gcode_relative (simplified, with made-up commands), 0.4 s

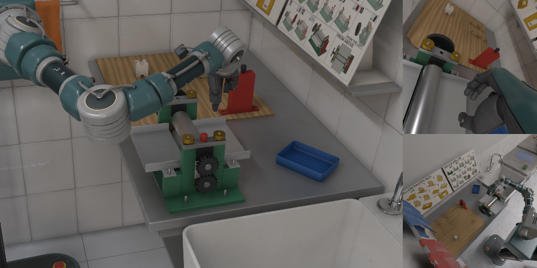R 515 -290 1066, 1 -1 -100, 39 92 0, 30, tips 16 25 124, 23 70 125, 6 70 125, -10 40 65, -22 39 59. Base. Camera -12 -1479 1739, 33 79 -51, 93 -35 6

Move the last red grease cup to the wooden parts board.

G91 G1 X-50.4 Y-68.0 Z-13.9 A0.4 B0.2 C16.2 S37.5
M100 (ring) 0.0 0.0 1.2
